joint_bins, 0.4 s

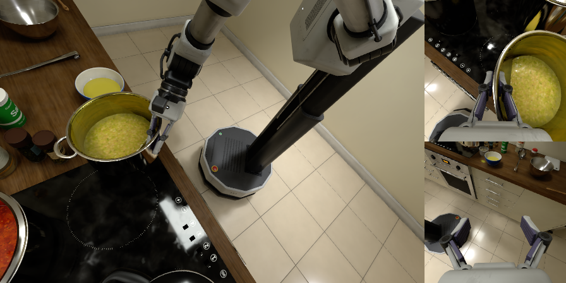R joints 147 56 107 16 -39 57, 526 -344 278, 32 76 -57, 95 -30 12, 96. L joints 128 29 114 -110 -53 -21, 494 526 163, 12 66 -74, 99 -16 1, 8. Torso joints 830. Camera 420 768 626, -13 -54 -83, -96 -15 25

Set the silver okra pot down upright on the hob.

128 128 128 129 128 128 255 124 182 115 91 116 124 0 128
